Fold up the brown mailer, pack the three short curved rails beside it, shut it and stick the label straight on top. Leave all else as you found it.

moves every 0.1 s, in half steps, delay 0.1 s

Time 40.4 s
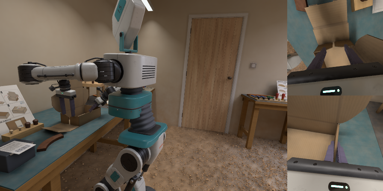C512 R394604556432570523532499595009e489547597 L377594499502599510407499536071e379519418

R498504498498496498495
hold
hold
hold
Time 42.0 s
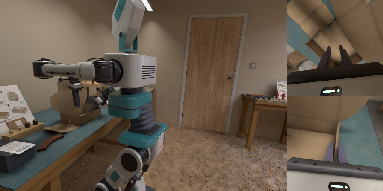C512 R394604556433571522531500595011e489547597 L385584525503600508442495582032e382515445

L527504612505574507500
L527506612505570507500
L524522606503544505500e569510605
L522540595e578516595
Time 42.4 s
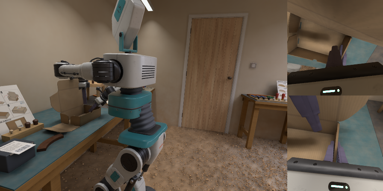C512 R394604556433571522531500595011e489546597 L390586549503600507487493599000e395516469

L512540558
L502532519
L496522501
L497522497502500500500
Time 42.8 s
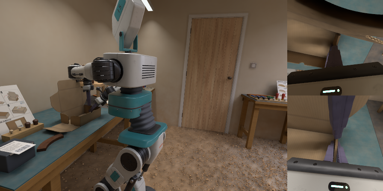C512 R394604556433571522531500595011e490546597 L392591557503600508488492599000e402519477

L495530497
R500500498500500500504 L493540494
hold
L493540494
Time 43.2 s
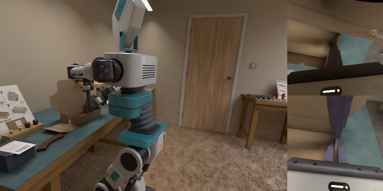C512 R394604557433570522531500595010e490546597 L392592557503599510488491599000e401520476

hold
hold
hold
hold
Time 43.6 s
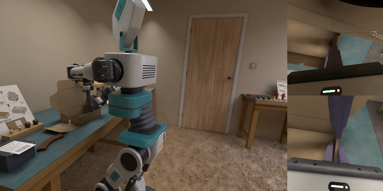C512 R394604556432570522531500595015e489546597 L392592557503599510488490599000e401520476

hold
R495504505
R495506505
hold
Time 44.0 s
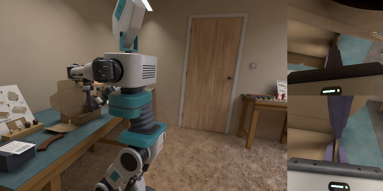C512 R394604556433570522531500595015e489546597 L392592557503599510488490599000e401520476

hold
hold
hold
hold
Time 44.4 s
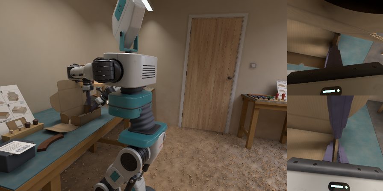C512 R394604556433570522531500595015e489546597 L392592557503599510488490599000e401520476

L495536497
L496516499
R497502503500500500495 L498496500
L498492500
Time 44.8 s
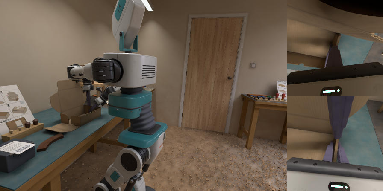C512 R394605556433571522531500595015e489546597 L392591557503600509488492599000e401519477

hold
hold
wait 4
L500502500
L500508500
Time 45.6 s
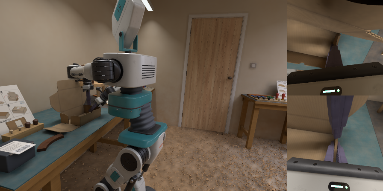C512 R394604557433571522531500595010e490546597 L392591557503600509488492599000e401519477

L500516500
L498516500
L498522498
L497532497
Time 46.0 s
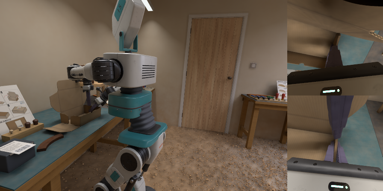C512 R394604557433570522531500595010e489546597 L392591557503600509488491599000e401520476

R498502500500500500505 L497542497
L495544497
hold
hold
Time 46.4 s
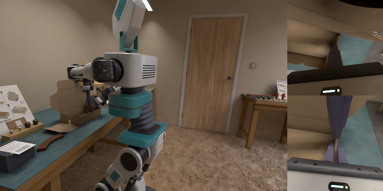C512 R394604556432570522531500595015e489546597 L392592557503599510488491599000e401520476

hold
hold
hold
hold
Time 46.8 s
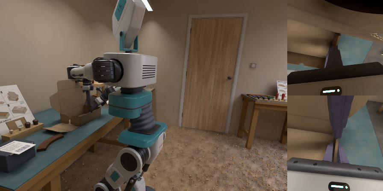C512 R394604556432570522531500595015e489546597 L392592557503599510488490599000e401520476

hold
R499504506
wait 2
L498518498
R497504503500500498509 L500496500
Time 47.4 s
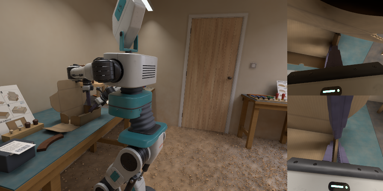C512 R394604556432570522530500595015e490546597 L392592557503600509488491599000e401520476

R498504502 L500492500e501486506
R497500493500500500500
R498500491
hold
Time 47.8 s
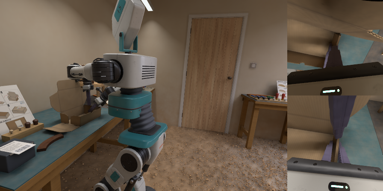C512 R393604556432570522530500595024e489547596 L392591557503600509488492599000e401519477

L500512502
L500524500
L500528500
R500502500 L500536500
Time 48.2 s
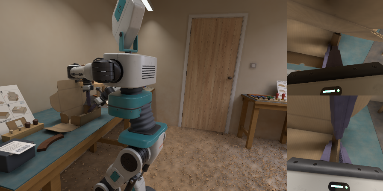C512 R393604556432570522531500595025e489547596 L392592557503600509488491599000e401519477

L500536500
L500532500
L500514500
R500502500500500500490 L500496500
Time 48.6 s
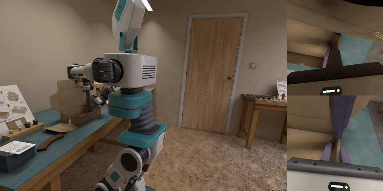C512 R393604556432570522530500595025e489547596 L392592557503600509488492599000e401519477

R501502504500500500490 L502492500
R502502509500500500490
L500498500
hold
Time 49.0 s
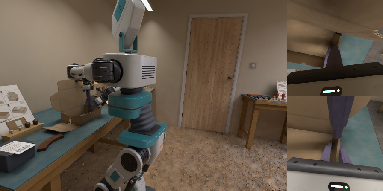C512 R394605557432570521530500595016e490547597 L392591557503600509488492599000e401519477

R500500500500500500492
R500500500500500500492
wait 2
L500500500
hold
R500500500500500500504
L500502500
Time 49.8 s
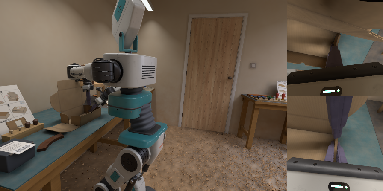C512 R394605557432570522530500595009e490547597 L392591557503600509488492599000e401519477

L500508500
L500516500
R500500500500500500496 L498518500
R500500500500500500497 L498522498
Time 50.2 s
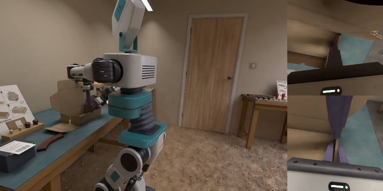C512 R394604557432570522530500595013e490547597 L392592557503600509488491599000e401520477

L497532497
L497542497
R498502498500500500505 L497544497
hold
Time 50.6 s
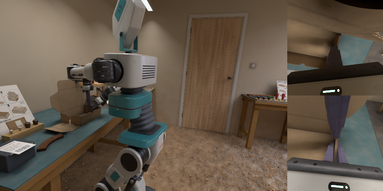C512 R394604557432570522530500595015e490547597 L392592557503599510488490599000e401520476

hold
R498504502498500498500
hold
hold
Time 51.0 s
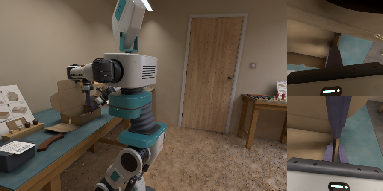C512 R394604556432571522530500595015e490547597 L392592556503599510488490599000e401520476

hold
hold
L498518500
R496504501500500500509 L500496502
R497502497 L502492502
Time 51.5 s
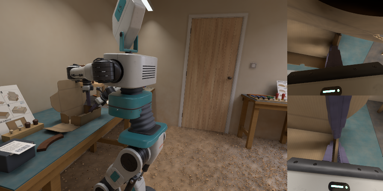C512 R393605557432571521530500595015e490547597 L392591557503600509488492599000e401520476

R497500493 L502494500
R499500494
hold
L500512500
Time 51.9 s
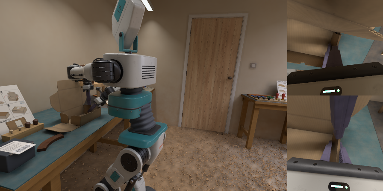C512 R393604556432570522530500595024e489547596 L392591557503600509488492599000e401519477

R500502500 L500524500
L500528500
L500536500
L500536500
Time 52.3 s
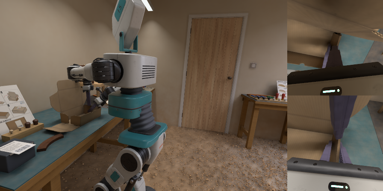C512 R393604556432570522531500595025e489547596 L392592557503600509488491599000e402520477

L500532500
L500514500e501496504
R500502500500500500490 L500496500
R501502504500500500490 L502492502
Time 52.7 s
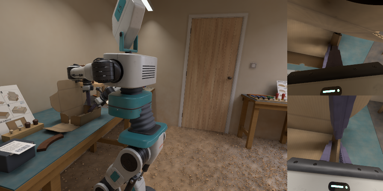C512 R393604556432570521530500595025e489547596 L392592557503600509488492599000e401519477

R502502509500500498490
R501500506500500500492 L500496500
hold
R500500500
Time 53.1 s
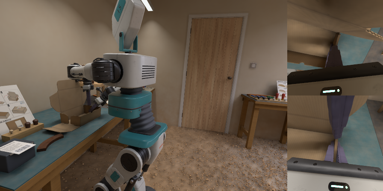C512 R394605557432571521530500595009e490547597 L392591557503600509488492599000e401518477

hold
hold
hold
R500500500500500500504
L500502500
